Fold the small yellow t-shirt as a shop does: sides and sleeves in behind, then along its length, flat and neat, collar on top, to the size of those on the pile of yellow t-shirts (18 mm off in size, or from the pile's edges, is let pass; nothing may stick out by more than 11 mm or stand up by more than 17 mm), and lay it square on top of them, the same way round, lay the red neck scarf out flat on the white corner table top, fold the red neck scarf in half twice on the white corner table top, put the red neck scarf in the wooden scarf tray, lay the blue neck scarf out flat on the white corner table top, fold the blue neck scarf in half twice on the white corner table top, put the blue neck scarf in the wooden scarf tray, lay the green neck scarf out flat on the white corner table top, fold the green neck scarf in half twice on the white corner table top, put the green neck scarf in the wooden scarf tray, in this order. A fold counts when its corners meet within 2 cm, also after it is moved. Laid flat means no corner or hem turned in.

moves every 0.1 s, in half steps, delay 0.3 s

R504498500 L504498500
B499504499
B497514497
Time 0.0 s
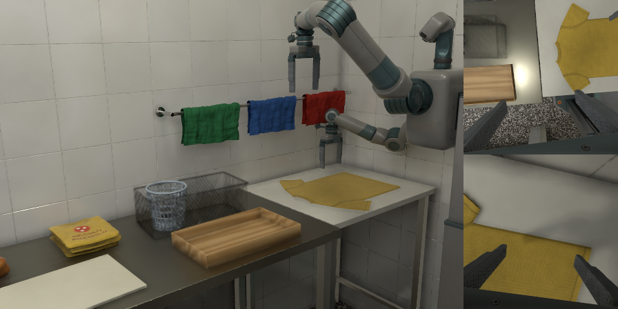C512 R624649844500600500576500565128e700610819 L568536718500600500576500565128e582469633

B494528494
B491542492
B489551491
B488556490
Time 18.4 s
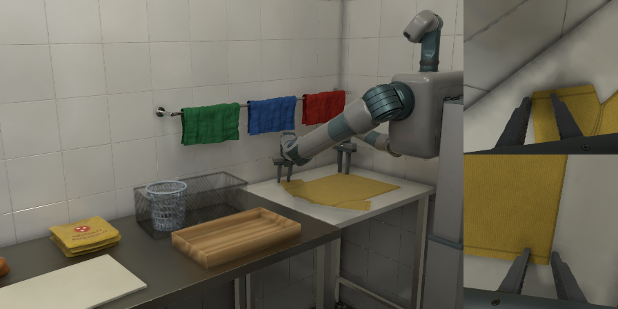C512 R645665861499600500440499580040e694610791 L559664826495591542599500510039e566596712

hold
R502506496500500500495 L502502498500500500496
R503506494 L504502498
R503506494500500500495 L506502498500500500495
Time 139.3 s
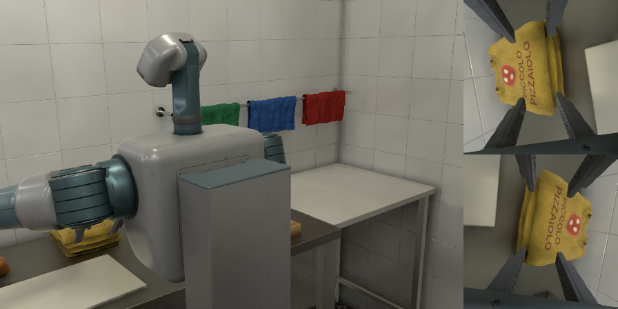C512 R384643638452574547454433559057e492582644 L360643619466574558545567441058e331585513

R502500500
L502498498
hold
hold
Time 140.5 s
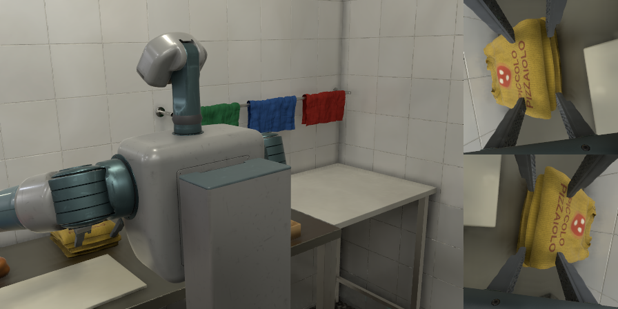C512 R384646639452574547454433559057e492583643 L359646620466574558545567441058e332586513

R496500502506500503495 L498500502504500504495
R498500504 L496500504504500504500
R498500504506500503495 L496500504506500503494
R498500504504500504500 L496500504506500503500
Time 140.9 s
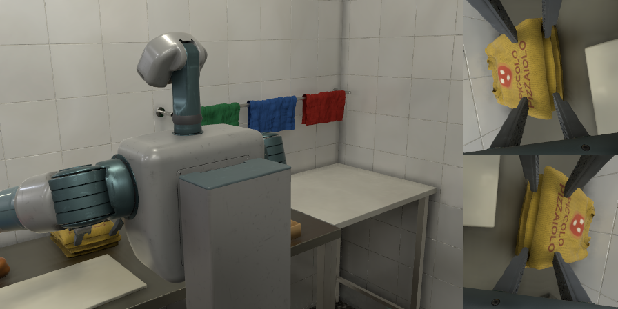C512 R383646640451573548455432558047e492584643 L359647620466573559545568442048e332587513

R496502504504500504494 L498502502506500503495
R496500504504500506500 L498502502504500504500
R498500502506500505495 L498502502504500506494
R498500502 L498500504504500506500
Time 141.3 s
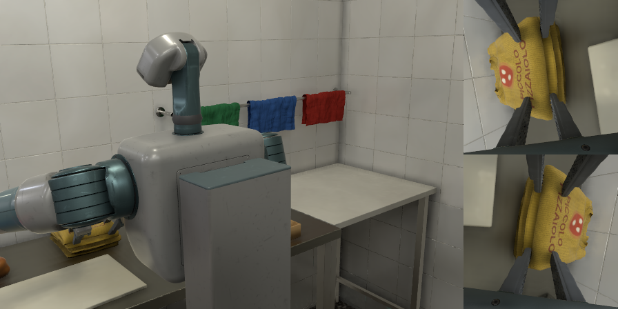C512 R383647640450571550456429556037e492585643 L358647621464571561543570444037e332588512

R498502502506500503494 L498500504506500503495
R496502504 L498502504506500503500
R498504504504500504495 L496502502506500503495
R496504504504500504500 L496504502504500504500
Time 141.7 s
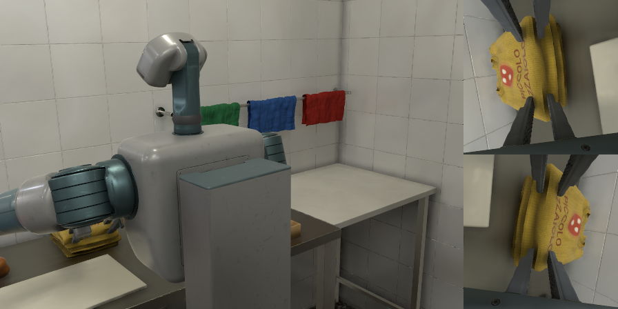C512 R382647641448568552458427554026e492586643 L358648622462568563541573446026e333590512

R498504502504500504492 L498504502504500504492
R498504502504500504492 L498504504502500504492
R498502502 L498504504502500502500
R498502502
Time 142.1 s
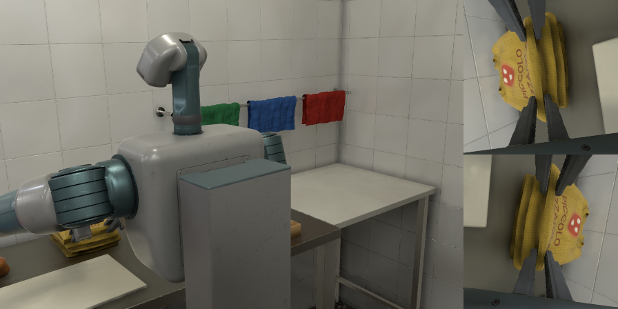C512 R382648642447566554459425552015e492588642 L357648623461565565540575448016e333591512

hold
hold
hold
R504498496 L502498496
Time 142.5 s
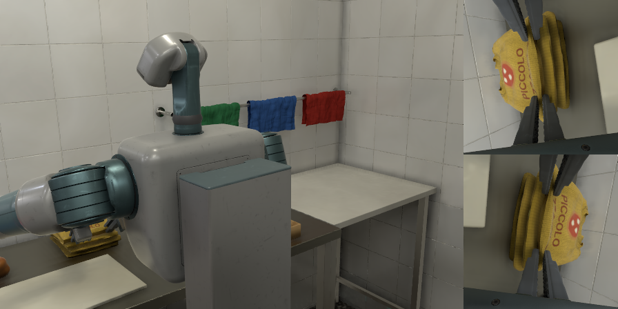C512 R381649643446564555460423551009e492589642 L357649624460564566539576449009e333592512

R505498494502500502500 L503498494502500502500
R507496491 L507496491
R509496489504502504500 L509496489504500504500
R509496489504502504500 L511496487504500504500
R511498487504500504500 L511496487506500503500
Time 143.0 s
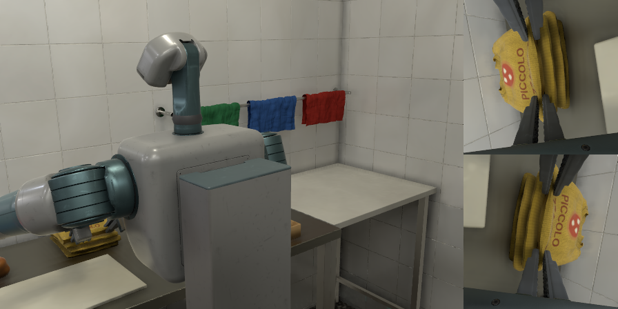C512 R381649643446564555461423551009e492589642 L357649624460564566539577449009e333592512

R511496485506500503500 L511496485506500503500e502504498
R513496485506500503500 L511496485506500505500
R513494485506500503500 L513496485
R513496485504500504500 L513496485504500504500
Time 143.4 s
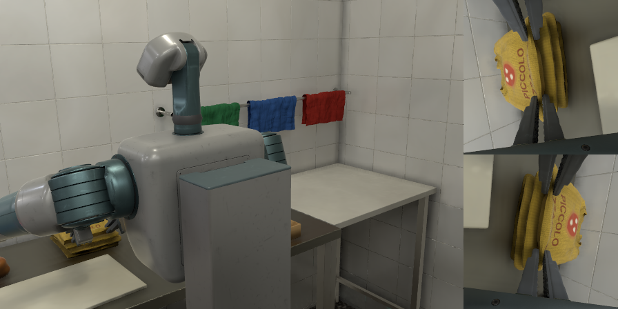C512 R382649641445562557462421549009e493591641 L358649622459562567538578451009e333594510

R511496487504500504500 L511496485504500504500
R511498487504500504500 L511496487504500504500
R509496489504500504500 L509496489504500504500
R507496489504500504500 L507496491
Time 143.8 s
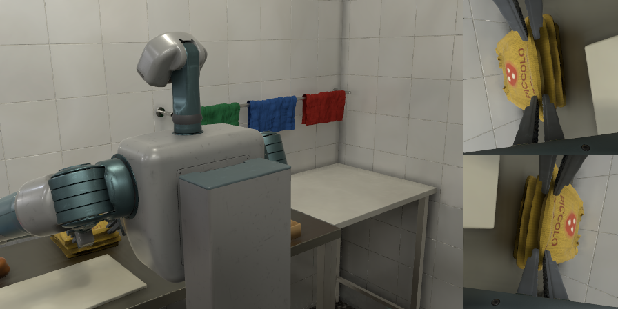C512 R384648639444559558464419547009e494592641 L359648620458559569536581453009e333594510

R505496494 L505498494502500502500
hold
hold
hold
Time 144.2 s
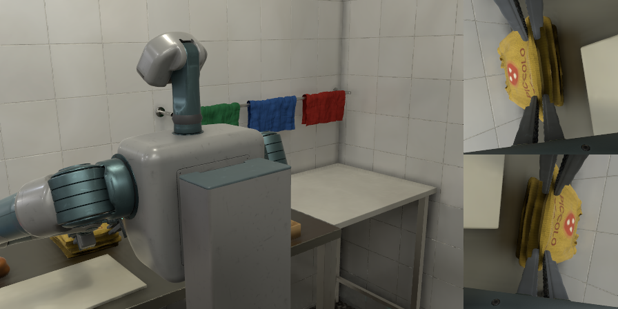C512 R385648637443556560465418545009e495594641 L361648618457556570534582455009e333596509

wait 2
R504498496 L503498494
R505498492 L505498492
R509500487e498498500 L509500487
R511500487 L511500487
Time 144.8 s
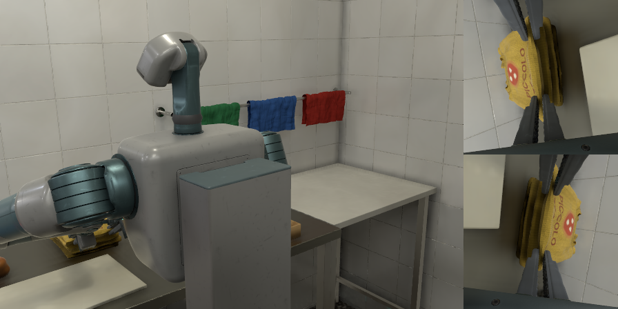C512 R386648637443556560466417544009e495594641 L361648618457556571534583455009e333596509

R511500487 L511500487
R509500487500500500509 L509500487500500500510
R507500489 L507500489
R505500492500500500525 L505500492500500500515
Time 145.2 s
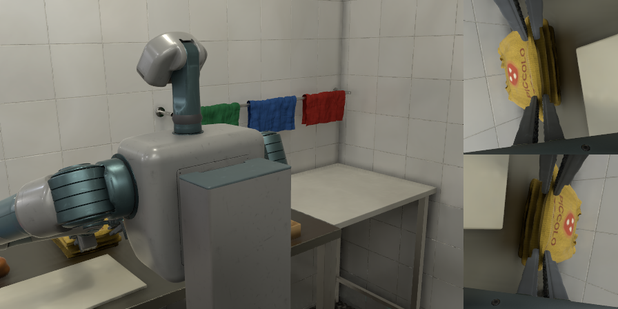C512 R387648636443555560466417544009e495594641 L362648616457556571534583455009e333597508

R505498494 L505498494
R507498493500500500528 L505498494500500500503
R513496485 L513496485
R520496474500500500503 L520496474500500500503
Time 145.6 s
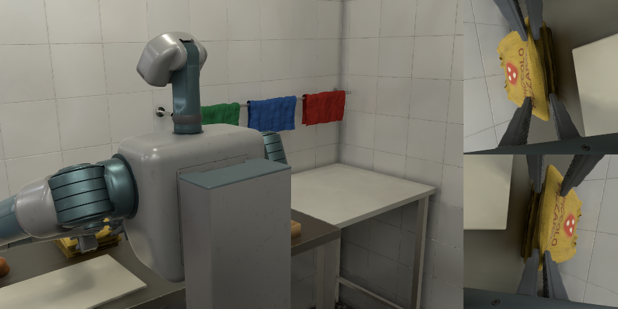C512 R388648634442556560466417544020e495594641 L363649615457556571534583455034e333597508

R525494468 L525492468
R525490468 L523488468
R518478476496500496500 L516476479496498498500
R509462487491500493500 L509462489491500493500
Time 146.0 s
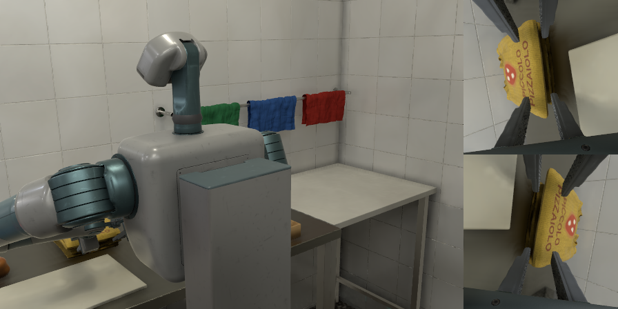C512 R390648632442556560466417544040e495595640 L365649612457556571534583455040e334598507

R500442498485500489500e489444517 L502444500487500489500e485444517
R496434504483500487500e488430519 L498434504483500487500
R495440508483500485500e487432517 L495440506481500488500
R493454511483500485500 L493456509481500488500
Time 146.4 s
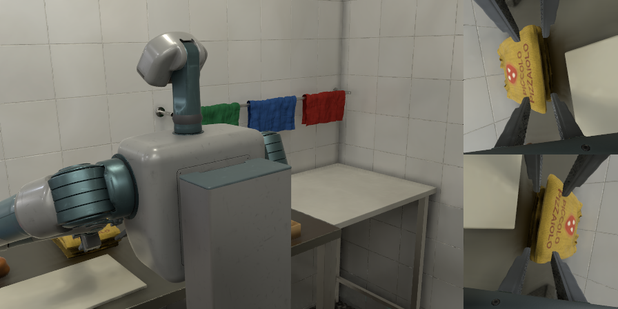C512 R392645628444558558464419546040e496594641 L368645609458559569536581453040e333597507

R489470515483500485500 L489470515481500488500
R484478521483502485500 L484480519481498486500
R480484528483502485500 L478482528483498485500
R475486534483502485500 L473486532481498488500
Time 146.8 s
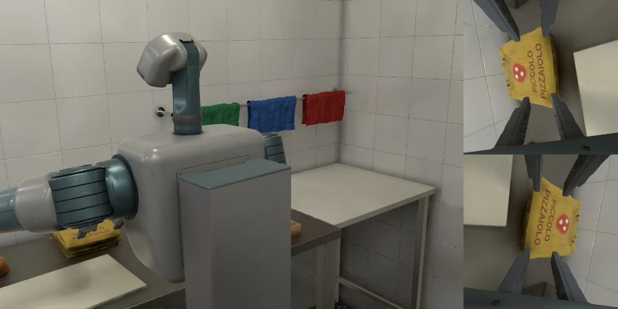C512 R391636630449568552458427554040e494584644 L366636610462568563541573445040e331587510

R469488541483500485500 L465488539481500488500
R466488549483500485500 L464490545481500488500
R462490555483500485500 L458488552483500487500
R459490560483500485500 L455490556483500487500
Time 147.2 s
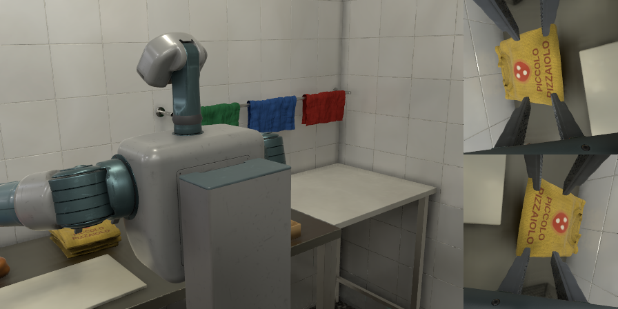C512 R388634635455577546453436561040e492578644 L362634615467577554547563439040e330581513

R455490564483500485500 L449490560483498487500
R451492566483502487500 L447492563483498487500
R452494570485502487500 L443494565483498487500
R450494570485502489500 L443494565485500489500
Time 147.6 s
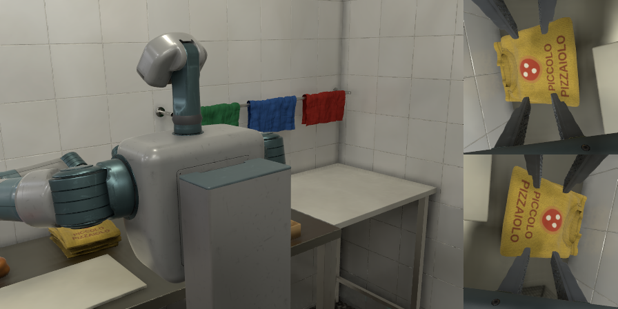C512 R381632644462585538448447567040e488574644 L355633624473585546551553432040e332576518

R452496570487500489500 L445496565487500489500
R452496568487500489500 L447496563487500491500
R455496564489500491500 L449498560487498493500
R457496560491500493500 L453496556489498493500
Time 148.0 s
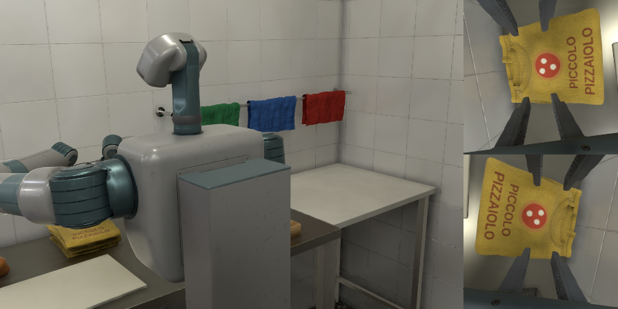C512 R374632654469590531445456571040e480571642 L347632633478590538555543428040e336573526

R462496555493502493500 L456496552492498495500
R468496547494502495500 L463498543494500497500
R478498530 L476498526496500498500
R491498513500500498500
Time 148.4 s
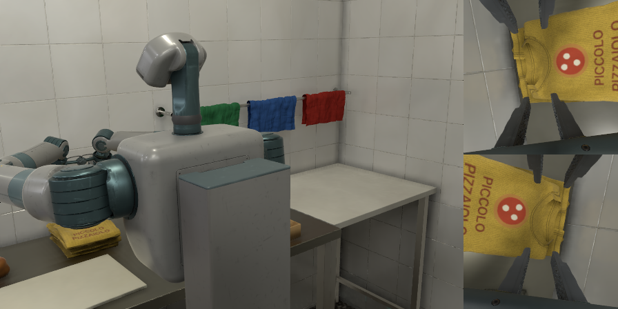C512 R365632666475594523442466574040e468569637 L338632645484594530558534425040e345570537

R498498502
hold
hold
hold
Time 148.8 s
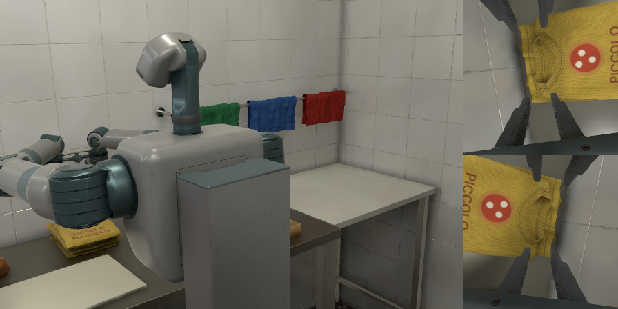C512 R361632672477595521442470575040e459568631 L334632650486595527558531425040e352569545

R502504498 L500504500500500500500
R502508498498500500500 L500510500498500498500
R502516498498500498500 L500516500
R502520498 L502520500498500498500
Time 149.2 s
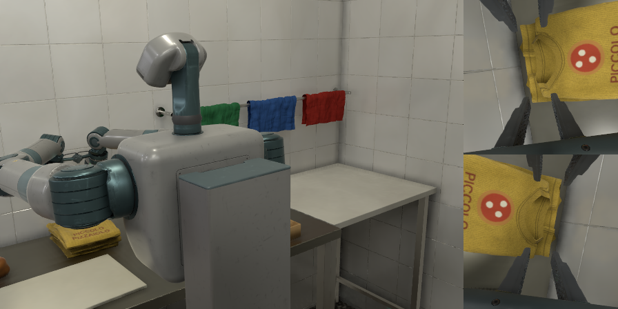C512 R361632672477595521442469575040e459568631 L334632650485595528558531425040e352569545

R502524496498500498500 L502524500498500498500
R502526496496500498497 L502526502496500498500
R502528496496500496497 L500530502496500496500
R504530498496500496500 L500530500496500496497
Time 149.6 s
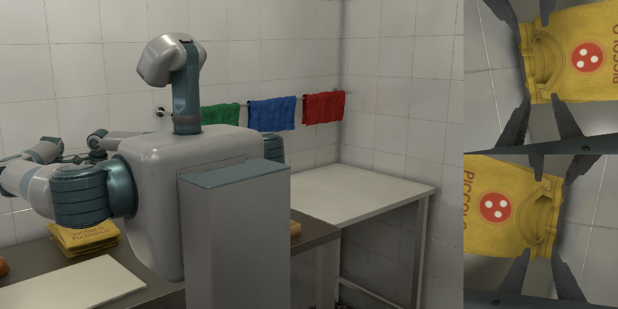C512 R361635672478595520442470576040e458569630 L333635650486595526558529424040e354569547

R504532496496500496500 L500532500496500496500
R504532496496500496500 L500532496
R504532496 L504532496498500498500
R504530498 L503530494
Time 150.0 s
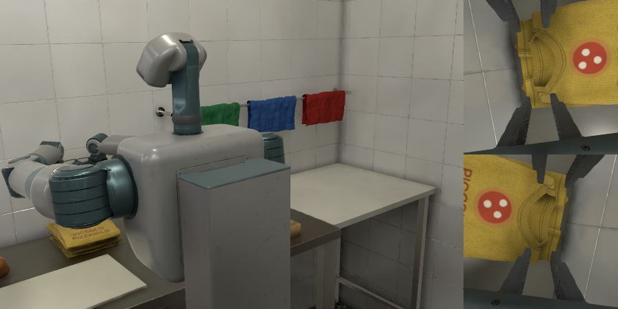C512 R361639672479596518441473576037e455571628 L333639651488596524559527424037e358571550

R504528496 L503528494498500500500
R504524496500500500500 L504524496
R504520496 L504520496
R504516498 L503516494
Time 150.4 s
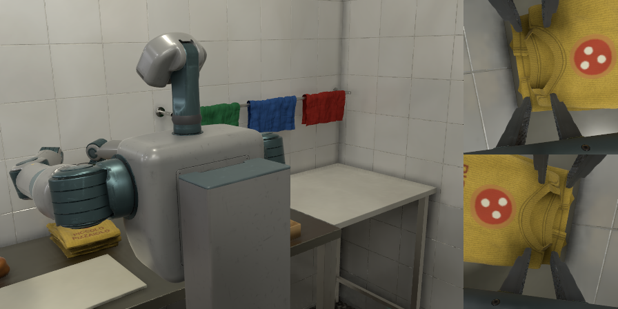C512 R361645672481597516441476577037e453573626 L333646651489597523559524423037e362573553

R504510498
hold
hold
hold
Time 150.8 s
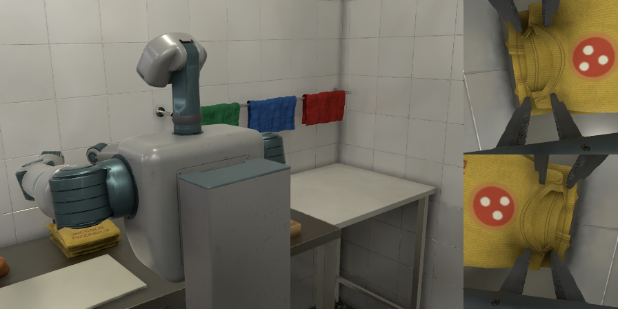C512 R361649672481597516441476577037e452576625 L333649652489597522559524423037e365575555

hold
hold
L503498492
L505498490
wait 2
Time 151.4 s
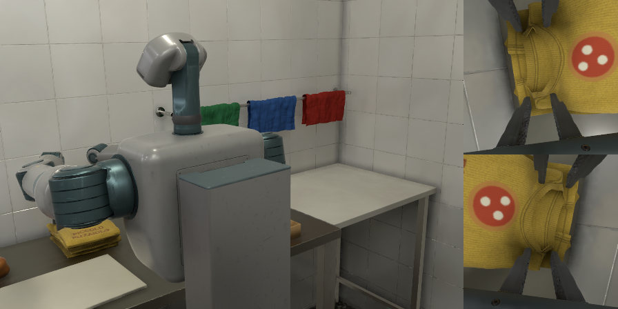C512 R361649672481597516441476577037e452576624 L333650651489597522559524423037e365575555

hold
hold
Re487492491
R504500496 L501500494
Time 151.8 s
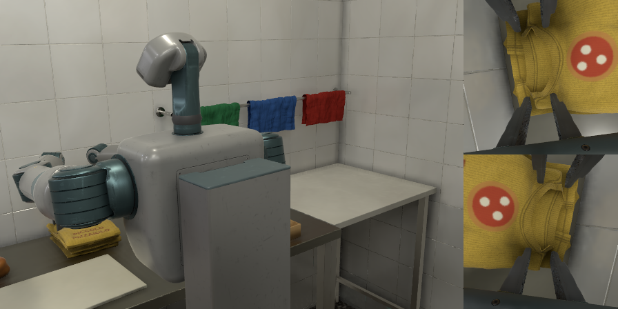C512 R361649672481597516441476577037e452576624 L333650651489597522559524423037e364576554

R504500498 L501502494502500500500
R502502498502500502500
L502502496502500502500
R502502500502500502500 L502500496502500502500
R500500502504500502500 L500500500504500504500
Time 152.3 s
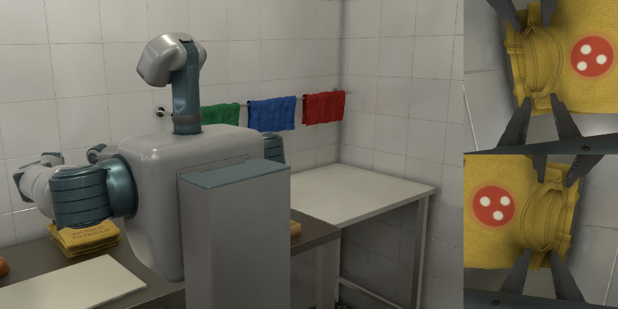C512 R361649672481597516441476577037e452575625 L333650651489597522559524423037e364576554

R501500506 L496500500
R499500506504500502500 L494500502
R497500508 L494500504502500502500
R497500508502500504500 L494498504502500502500
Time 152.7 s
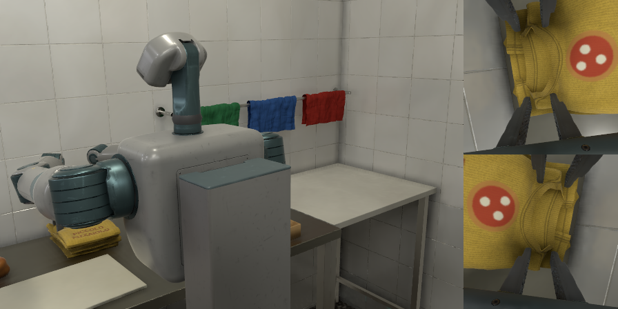C512 R361650672480597517441474577037e452575625 L333650651488597523559526423037e362577552

R497500508 L494498504
R499500506502500502500 L496498502502500502500
hold
hold
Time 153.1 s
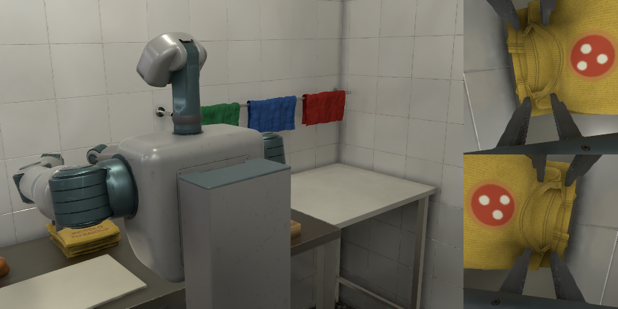C512 R360650673479596518441473576037e451575624 L331650652488596524559527424037e364576554

hold
hold
R504498496
hold
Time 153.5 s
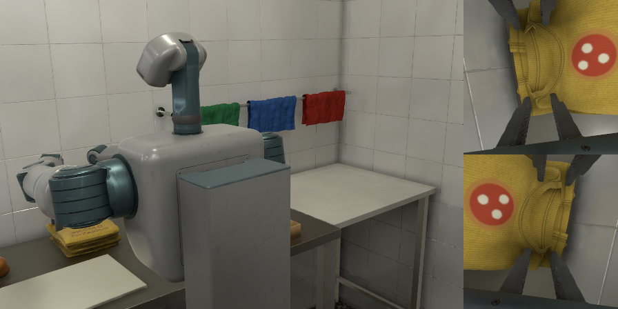C512 R360650675479596519441472576037e450575624 L331651653487596525559528424037e366576555

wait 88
R504496496 L503496494
R504494496 L503494494
R504492496 L503492494
R504490498 L503490494
R504492498502500502500 L503492494502500502500
R502494500 L502492496
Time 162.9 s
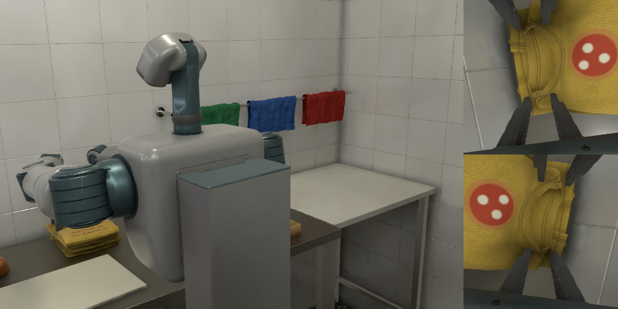C512 R360650674479596519441472576037e451575624 L330651653487596525559528424037e366576555

R500496500504500504500 L500496496504500504500
R498496502 L498496500
R499498506504500504500 L496496500504500504500
R497496506 L496496502
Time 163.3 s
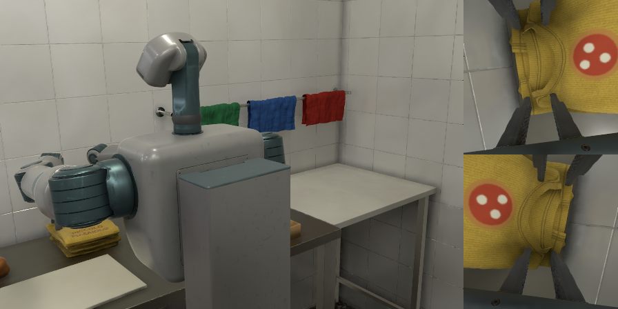C512 R359649675478596520441471576037e451575624 L330650653486596526559529424037e364576554

R497498506504500502500 L496496502504500502500
R496496504 L498496500
R500496502502500502500 L500496498502500502500
hold
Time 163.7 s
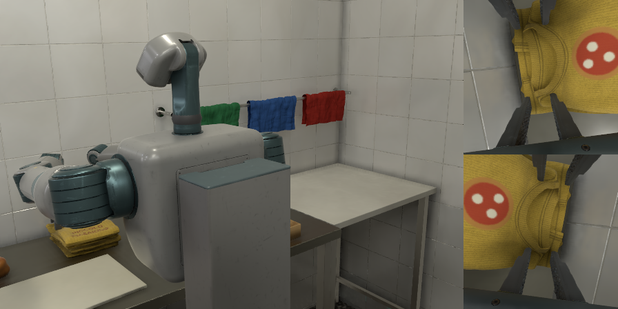C512 R359649676477595521442469575037e451575624 L329649654485595527558531425037e364576554

hold
hold
hold
hold
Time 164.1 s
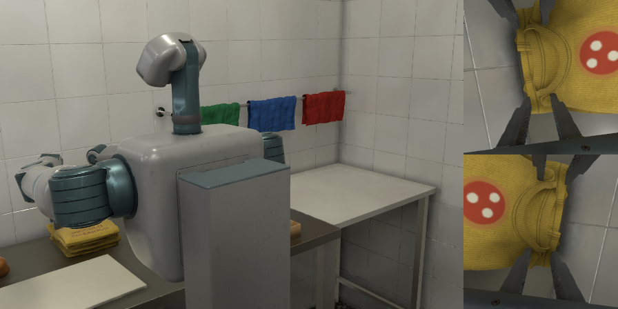C512 R358649677476595522442468575037e450575624 L328649655484595529558532425037e365576554

hold
hold
R505496494
hold
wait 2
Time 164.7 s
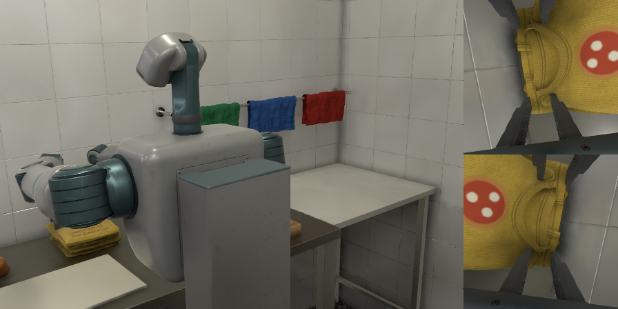C512 R358649677476594522442468575037e451575624 L329649655484595529558532425037e365576554

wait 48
R504486496 L503490494
R505474494 L503484494
R505460494 L503476494
R507452491 L503472492
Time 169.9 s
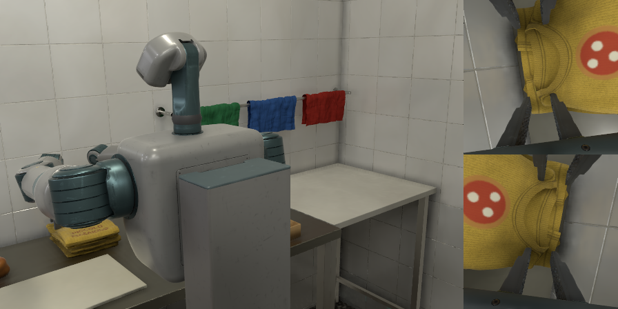C512 R358649677476594522442468575037e451575624 L329649655484595529558532425037e365576554

R507446491 L503468492
R509442489500500502500 L503466494
R515438487500498504500 L503466494e505478508
R521438484499498506500 L506470496502500498500
